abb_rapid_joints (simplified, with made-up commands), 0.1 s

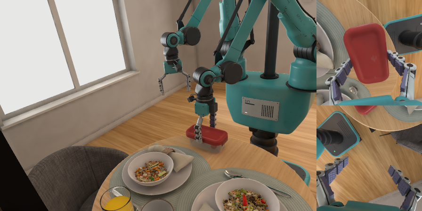R joints 23 7 140 0 90 -68, 360 -318 927, 0 0 -100, 70 -71 0, 116. L joints -32 42 149 1 89 -58, 459 -96 808, 0 -2 -100, -100 0 0, 99. Torso joints 135. Camera 1150 330 1328, -65 -64 -41, -65 75 -14
T_ROB_R: MoveAbsJ [23.0,7.1,139.7,0.1,89.8,-67.5], v10, fine, tool0;
T_ROB_R: g_MoveTo 116.0;
T_ROB_L: MoveAbsJ [-32.2,41.9,148.9,0.9,89.4,-57.6], v10, fine, tool0;
T_ROB_L: g_MoveTo 98.8;
Set_torso [134.8];

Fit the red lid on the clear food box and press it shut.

T_ROB_L: MoveAbsJ [-32.2,42.0,148.9,0.9,89.5,-57.6], v10, fine, tool0;
T_ROB_L: g_MoveTo 109.1;
